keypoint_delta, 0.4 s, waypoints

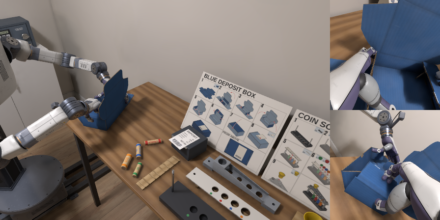R -349 694 929, 7 95 31, 22 -32 92, 47, tips 15 17 124, 23 79 125, 6 79 124, -10 40 65, -21 39 58. L -302 723 1092, -12 61 -79, -99 -15 3, 96, tips 15 36 106, 21 -130 107, 4 -131 108, -13 -131 105, -31 -125 83. Base. Camera 1553, 0 58 81, 100 0 0

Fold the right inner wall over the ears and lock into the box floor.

R499519545484491449479533408t501516498i500489500m501491500r500500496l501501496 L501500497498501502498500500t500500500i503504503m500500500r500500500l500500500 B500500500
